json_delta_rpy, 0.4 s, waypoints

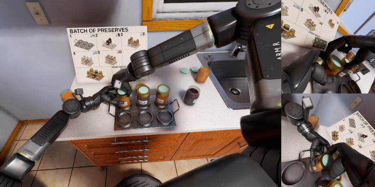R 470 -86 108, 0 0 -100, 86 51 0, 54, tips 14 12 124, 23 82 125, 6 81 125, -10 42 56, -22 42 51. L 471 -81 70, -35 -89 -28, -93 36 0, 59, tips 15 -10 124, 24 -84 126, 6 -84 125, -10 -43 56, -22 -42 51. Base. Head -20 50. Camera 66 -27 566, 60 -22 -76, -34 -94 0

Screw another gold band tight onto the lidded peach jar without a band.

{"right": {"position": {"x": 0.6, "y": 0.6, "z": 0.3}, "rotation": {"roll": 0.0, "pitch": 0.0, "yaw": -49.2}, "grip": 0.41, "thumb": {"thumb_x": 4.1, "thumb_y": 35.1, "thumb_z": -7.8}, "index": {"index_x": -1.8, "index_y": -18.3, "index_z": -2.8}, "middle": {"middle_x": -0.3, "middle_y": -19.2, "middle_z": -5.0}, "ring": {"ring_x": -0.1, "ring_y": 0.2, "ring_z": -0.2}, "little": {"little_x": 0.4, "little_y": -0.4, "little_z": 0.3}}, "left": {"position": {"x": -0.3, "y": 0.0, "z": -0.1}, "rotation": {"roll": 0.0, "pitch": 0.1, "yaw": 0.1}, "grip": 0.46, "thumb": {"thumb_x": 2.7, "thumb_y": -35.2, "thumb_z": -7.9}, "index": {"index_x": -2.1, "index_y": 18.2, "index_z": -2.1}, "middle": {"middle_x": -0.5, "middle_y": 18.4, "middle_z": -3.9}, "ring": {"ring_x": -0.1, "ring_y": -0.3, "ring_z": -0.1}, "little": {"little_x": 0.4, "little_y": 0.0, "little_z": -0.1}}, "base": {"forward": 0.0, "left": 0.1, "turn_left": 0.0}}
